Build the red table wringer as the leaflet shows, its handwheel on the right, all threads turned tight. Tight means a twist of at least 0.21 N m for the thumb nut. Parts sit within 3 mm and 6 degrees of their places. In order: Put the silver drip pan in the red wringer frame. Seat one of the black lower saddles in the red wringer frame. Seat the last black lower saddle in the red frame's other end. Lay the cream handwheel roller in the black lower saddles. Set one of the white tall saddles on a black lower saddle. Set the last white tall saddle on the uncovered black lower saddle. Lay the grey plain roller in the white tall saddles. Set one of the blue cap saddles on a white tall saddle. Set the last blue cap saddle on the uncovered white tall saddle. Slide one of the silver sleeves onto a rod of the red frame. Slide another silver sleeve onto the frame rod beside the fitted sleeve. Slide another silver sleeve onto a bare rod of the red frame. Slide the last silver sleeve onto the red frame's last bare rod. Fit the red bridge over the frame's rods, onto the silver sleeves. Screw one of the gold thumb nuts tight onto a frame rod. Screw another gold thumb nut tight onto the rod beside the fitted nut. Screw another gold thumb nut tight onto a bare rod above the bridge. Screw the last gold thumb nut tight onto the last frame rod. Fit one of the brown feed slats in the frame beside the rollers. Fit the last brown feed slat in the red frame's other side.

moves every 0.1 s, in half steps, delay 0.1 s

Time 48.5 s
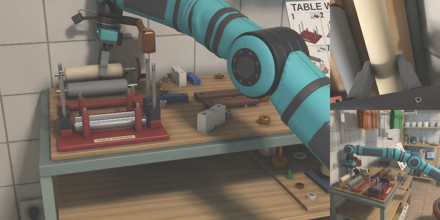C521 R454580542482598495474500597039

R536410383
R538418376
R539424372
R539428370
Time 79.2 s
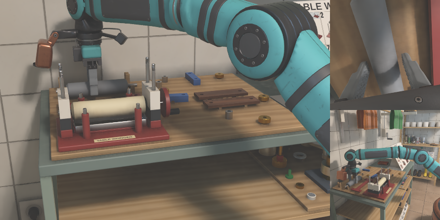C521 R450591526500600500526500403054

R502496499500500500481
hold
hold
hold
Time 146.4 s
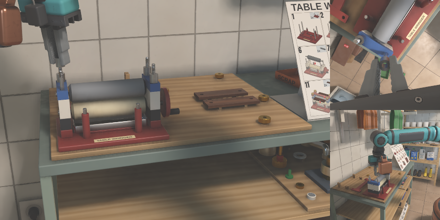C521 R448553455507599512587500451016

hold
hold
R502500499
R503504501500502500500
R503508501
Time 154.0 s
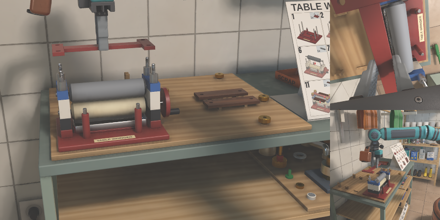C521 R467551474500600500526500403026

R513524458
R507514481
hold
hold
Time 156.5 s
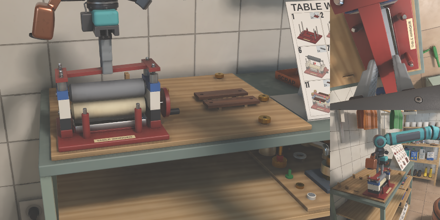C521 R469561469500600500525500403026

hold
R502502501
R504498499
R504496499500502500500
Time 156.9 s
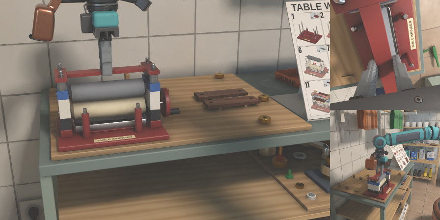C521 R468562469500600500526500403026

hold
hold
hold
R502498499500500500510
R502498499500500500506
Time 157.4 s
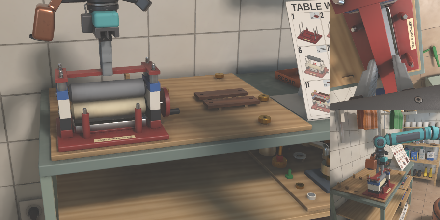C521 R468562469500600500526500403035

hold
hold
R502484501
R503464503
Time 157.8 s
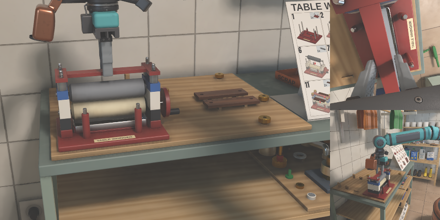C521 R468562469500600500526500403032

R515452523502492501500
R531454556500480500500
R546472589500468500510
R553492613500460500500
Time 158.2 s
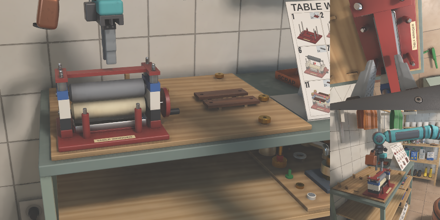C521 R472555476500600500534500406036

R557508618500458500500
R558520618500456500500
R559526619500458500500
R559534618501458498500
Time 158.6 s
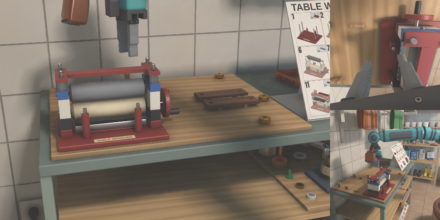C521 R481558495500600499556500417042

R556540617503458499500
R554546614503458500500
R554552612500460500500
R553558609500462500500
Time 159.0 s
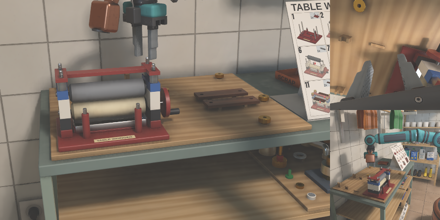C521 R489565514500600500573500432042

R551570602500464500500
R545578592502466499500
R537580572502474499500
R525574548502482499500
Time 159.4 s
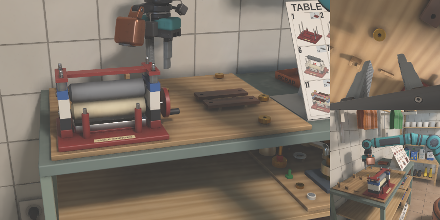C521 R496578529500600500585500447042

R516554526
R508530509
hold
hold
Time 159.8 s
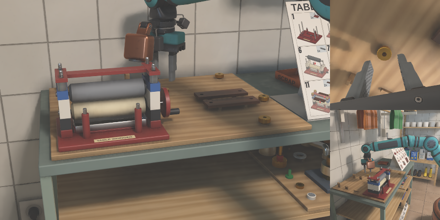C521 R498585533501600500587500451042

hold
R503508501
R504520502
R504532502
R503538501
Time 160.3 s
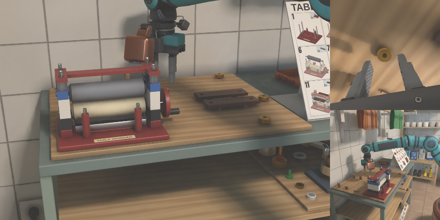C521 R498587533501600500587500451042

R502534499
R502528499
R502518499
R502512499
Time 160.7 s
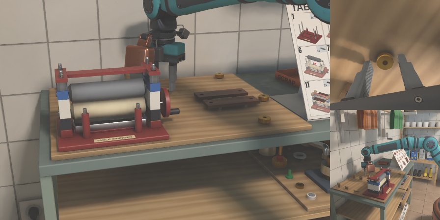C521 R498593533501600500587500451042

hold
hold
hold
R503496498499500503481
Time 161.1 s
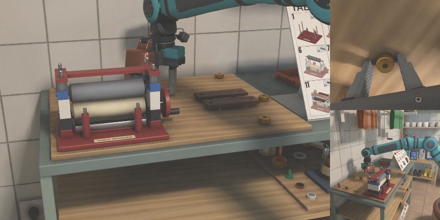C521 R498594533501600500587500451042

hold
hold
R502496499500500500500
R501482497500498500500
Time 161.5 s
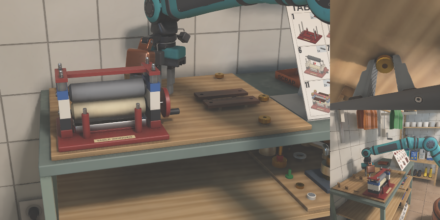C521 R498594533500600500587500451027

R501458493500498500494
R499426478500494500500
R494400453500486500500
R489388426500478500500
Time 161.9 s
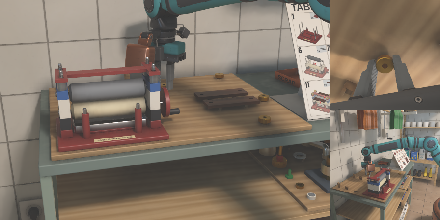C521 R498588531500600500588500452027

R487386407500472500500
R485390394500470500500
R484398387500468500500
R483404382500466500500
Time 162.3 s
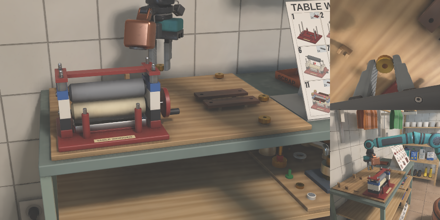C521 R495570517500600500594500466027

R482410377500464500500
R483418372498464501500
R481426369498462500500
R484450381498466500500
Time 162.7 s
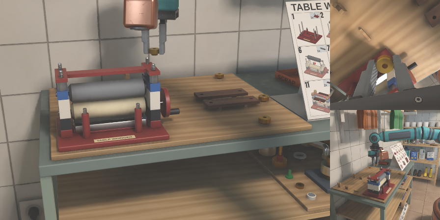C521 R492556497500600500599500486027

R487482407500474500500
R492506440500484500500
R497510468
R500506486498496500500
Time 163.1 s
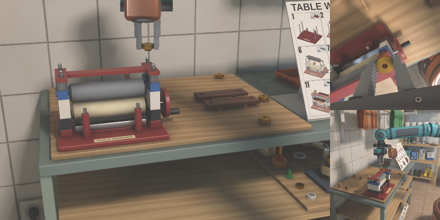C521 R490553483500600500600500500027

hold
hold
hold
hold
R504500500
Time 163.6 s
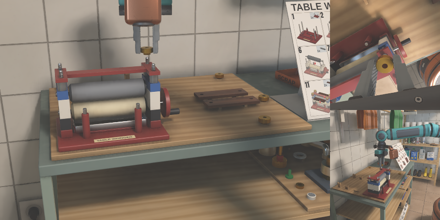C521 R489554482500600500600500501027

R504504500
R502508500
R502508500
R502510500
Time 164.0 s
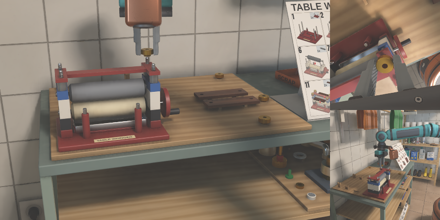C521 R490556482500600500600500501027

R502510500
R502510498
R502508498
hold
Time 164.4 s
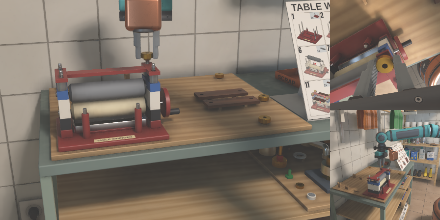C521 R489558482500600500600500501027

hold
hold
R502498500502544500500
R502498500502590500500
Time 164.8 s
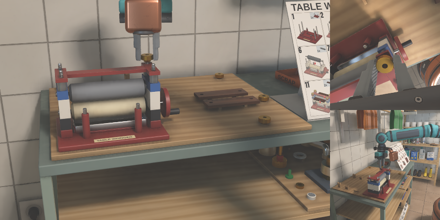C521 R490558482500600500600500497027

R502498500500626500500
R502498500500640500500
R502498499501644502500
R503498498501644502500
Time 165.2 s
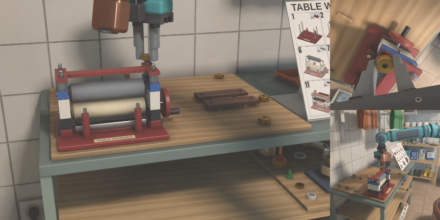C521 R489558482500600500572500431027

R503498500501644501500
R503498499500646500500
R503498499500646500500
R504498499500646500500
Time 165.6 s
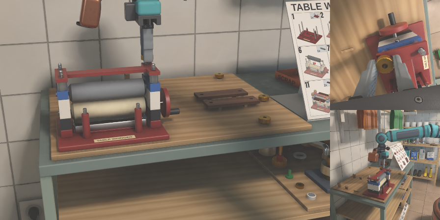C521 R489558482500600500499500400027

R504498498502644500500
R504498499502644500500
R504498498500646500500
R503498498500646500500
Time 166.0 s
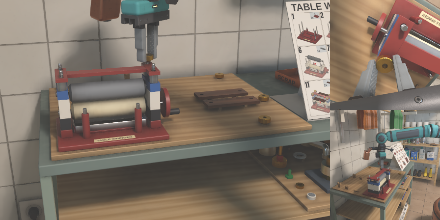C521 R489558482500600500427500432027

R503498497500646500500
R504498498500644500500
R503498497500644500500
R502498498500644498500
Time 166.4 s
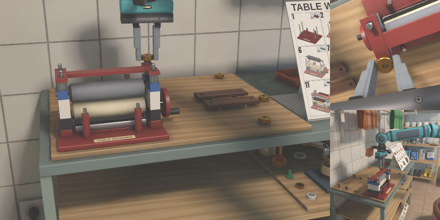C521 R490558482500600500400500506027

R502498498500646498500
R503498497500646500500
R504498498500646500500
R503498497500646500500
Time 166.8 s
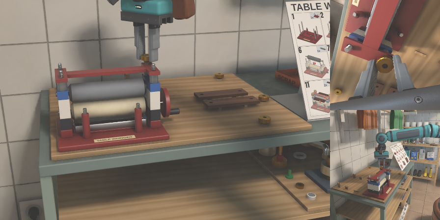C521 R490558482500600500436500577027

R501498498498644499500
R501498498498644499500
R502498499498644501500
R502498498500638502500
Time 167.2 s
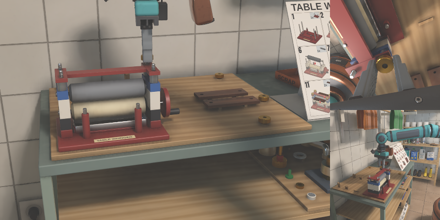C521 R490558482500600500512500599027

R502498498500600500500
R502498499498558501500
hold
R502498499
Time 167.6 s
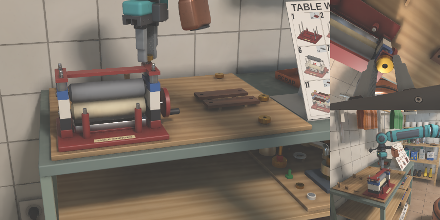C521 R490558482500600500553500585027

hold
hold
R502498499500454500510
R502498499500408500509
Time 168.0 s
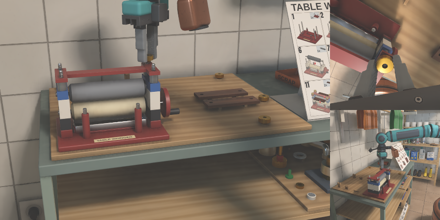C521 R490558482500600500550500587033

R502498499500370500500
R504496499500358500500
R504496497500354502500
R502496498500352502500
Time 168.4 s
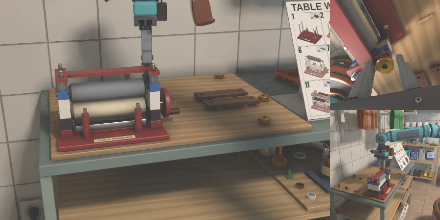C521 R490559482500600500478500598036

R502496498500352500500
R503496499500352500500
R503498500500352500500
R501498499501352501500
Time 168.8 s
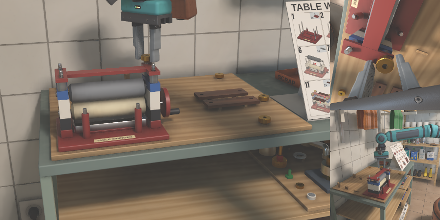C521 R490558482501600499413501549036

R502496499501352502500
R501496497501352502500
R504496498500352500500
R504496498500352500500
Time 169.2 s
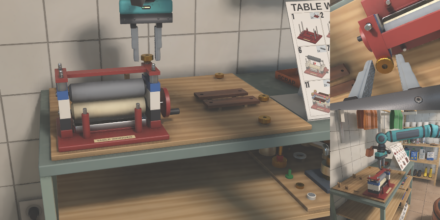C521 R489558482501600500405500469036

R503496499500354500500
R503496499499354502500
R503496500499352501500
R503498500498352501500
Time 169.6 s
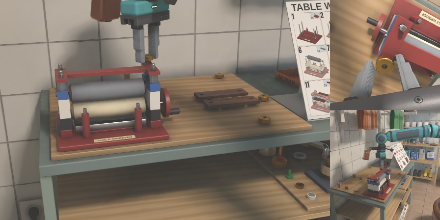C521 R490558482501600500458500409036

R502496499500352500500
R502498500500352500500
R502496498500352500500
R502496498500352502500
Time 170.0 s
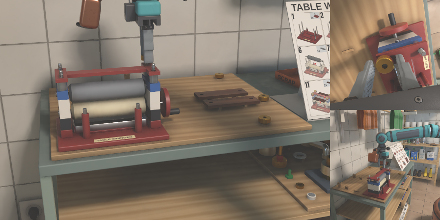C521 R490558482500600501539500408036

R503496499499354502500
R503496499500354500500
R503496500499352499500
R502496499499352498500
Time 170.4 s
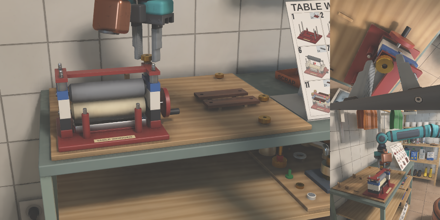C521 R490558482500600501594501466036

R502496499499352498500
R502498500500360500500
R502498498500398500500
R502498499500450500487
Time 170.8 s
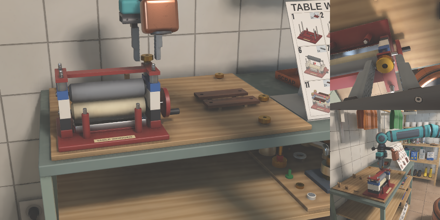C521 R490558482500600500591500541036

R503496499500524500500
R503496499500584500500
R503496499500624500500
R503496499500642500500
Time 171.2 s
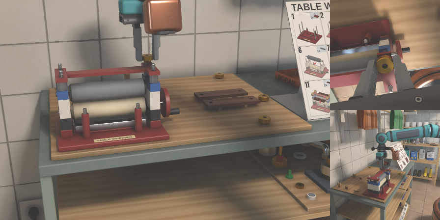C521 R490558482500600500599500514027

R502496498500646500495
R502496498500648500500
R502496499500648500500
R502496499500648500500
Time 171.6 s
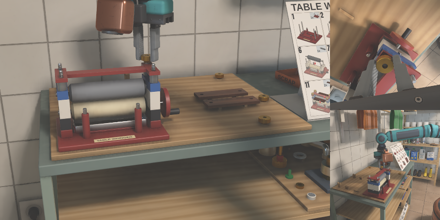C521 R489558482500600500577500436026

R502496499501648502500
R503496500502648501500
R503496499502648501500
R502496499502648501500
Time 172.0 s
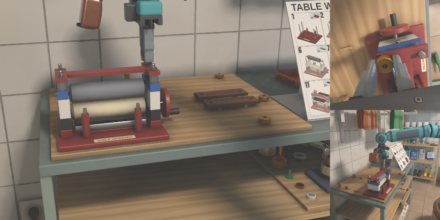C521 R489558482500600500505500400026

R502498498502648500500
R504498499502648500500
R504498499500648500500
R503498498500648500500
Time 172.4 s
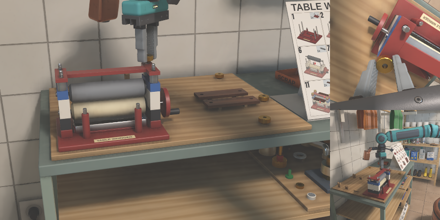C521 R489558482500600500430500429026

R503498497501646499500
R503498499501646498500
R503498499500648500500
R502498498500648500500
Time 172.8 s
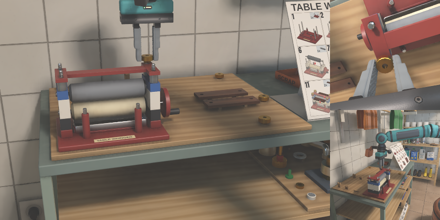C521 R490559482500600500400500503026

R502498498500648500500
R501498498500648498500
R504498498499648498500
R503498498500648500500
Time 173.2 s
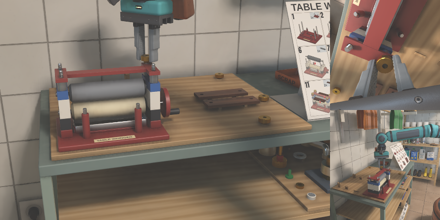C521 R490559482500600500443500582026

R501498498500648500500
R503498499500648500500
R502498499498648499500
R502498498498640500500
